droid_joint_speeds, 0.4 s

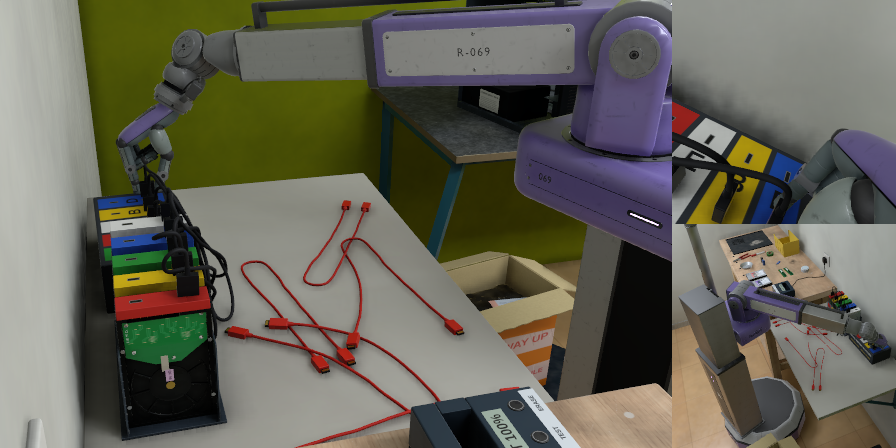R joints 61 82 203 32 -65 -44, 486 -576 105, 2 24 -97, 92 -38 -7, 1, tips 17 32 122, 16 65 123, 7 32 70, -8 29 65, -17 31 57. Torso joints 705. Base. Camera 912 567 604, -52 -74 -43, -82 57 2

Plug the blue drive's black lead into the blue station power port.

[0.04, -0.01, 0.031, 0.15, -0.14, -0.34, 1.00, 0.000, 0.000, 0.000, 0.000, 0.000, 0.000, 0.000, 0.000, 0.000, 0.000, 0.000, 0.000, 0.000, 0.000, 0.000, 0.000, 0.000, 0.000, 0.000]
